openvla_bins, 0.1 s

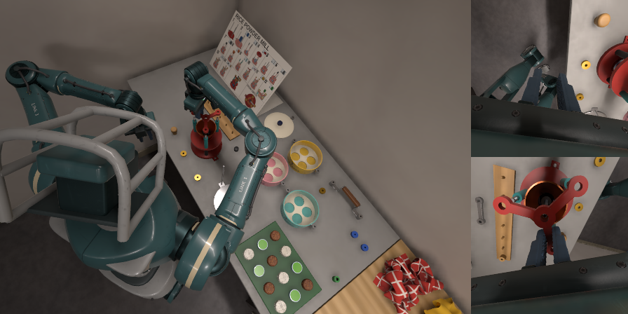R -139 -166 946, -9 43 90, -47 78 -42, 11. L -340 -74 933, -9 42 90, 95 -24 21, 25. Base. Camera 1020, 9 -43 -90

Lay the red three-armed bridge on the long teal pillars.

128 130 132 128 128 128 0 128 128 128 128 128 128 58 128 128 128
